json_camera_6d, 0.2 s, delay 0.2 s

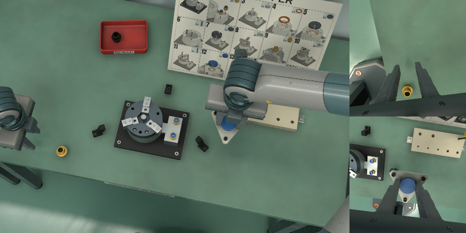R 133 13 1185, -1 32 95, 98 19 -5, 37. L -388 59 1324, -1 32 95, 19 -93 32, 36. Base. Camera 1328, 1 -32 -95
{"right": {"position": [0.133, 0.013, 1.185], "rotation": [0.200, -0.927, 0.316, 0.980, 0.193, -0.053], "gripper": 0.037}, "left": {"position": [-0.388, 0.059, 1.324], "rotation": [-0.981, -0.184, 0.057, 0.192, -0.929, 0.317], "gripper": 0.036}, "base": [0.000, 0.000, 0.000]}

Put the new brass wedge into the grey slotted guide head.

{"right": {"position": [0.133, 0.013, 1.185], "rotation": [0.200, -0.927, 0.316, 0.980, 0.193, -0.052], "gripper": 0.000}, "left": {"position": [-0.381, 0.056, 1.307], "rotation": [-0.981, -0.184, 0.056, 0.192, -0.929, 0.317], "gripper": 0.036}, "base": [0.000, 0.000, 0.000]}
